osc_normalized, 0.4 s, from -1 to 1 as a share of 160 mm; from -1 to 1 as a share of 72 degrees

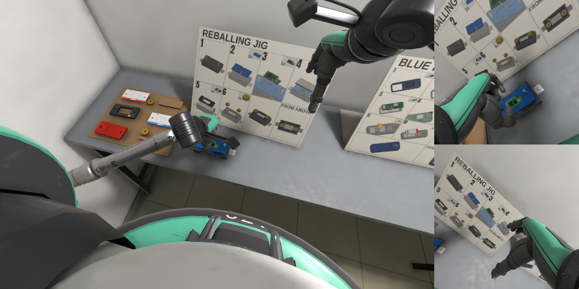R 419 -100 297, 0 0 -100, 100 0 0, 96, tips 15 -12 123, 21 106 124, 4 106 125, -13 107 122, -28 104 102. L 380 120 56, 1 1 -100, -100 7 -1, 21, tips 17 -22 106, 17 -72 108, 7 -44 74, -10 -40 65, -22 -38 59. Base. Camera 82 17 567, 48 13 -87, 25 -97 -1

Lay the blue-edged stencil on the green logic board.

[0.000, 0.000, 0.000, 0.000, 0.000, 0.000, -1.00, 0.000, 0.000, 0.000, 0.000, 0.000, 0.000, 0.000, 0.000, 0.000, 0.000, 0.000, 0.000, 0.000, 0.000, 0.000, 0.009, 0.021, 0.033, 0.000, 0.000, 0.000, 0.46, -0.005, 0.037, 0.004, -0.006, -0.031, 0.000, 0.000, 0.000, 0.000, 0.000, 0.000, 0.000, 0.003, -0.006, 0.010, 0.000, 0.000, 0.000]
